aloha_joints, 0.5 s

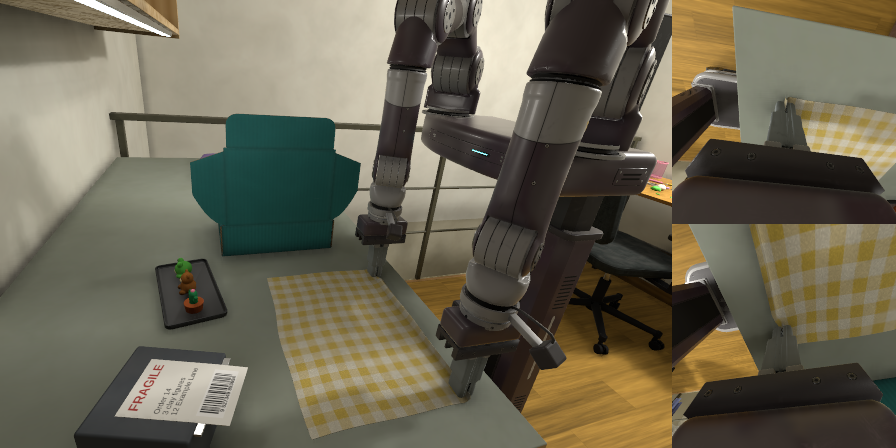R joints -40 49 40 90 -24 1 155, 303 17 13, 1 0 -100, 100 -1 1, 1. L joints 31 25 81 67 1 7 -123, 302 334 13, 1 0 -100, 100 -2 1, 2. Torso joints 789. Base. Camera 624 631 413, -31 -86 -40, -95 30 9
[0.540, 0.429, 1.414, 1.166, 0.019, 0.122, -2.147, 0.02, -0.703, 0.847, 0.699, 1.579, -0.414, 0.012, 2.698, 0.01, 0.789, 0.000, 0.000, 0.000]

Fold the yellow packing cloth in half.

[0.501, 0.349, 1.362, 1.211, 0.014, 0.205, -2.102, 0.00, -0.658, 0.953, 0.326, 1.825, -0.293, 0.032, 2.535, 0.00, 0.788, 0.000, 0.000, 0.000]
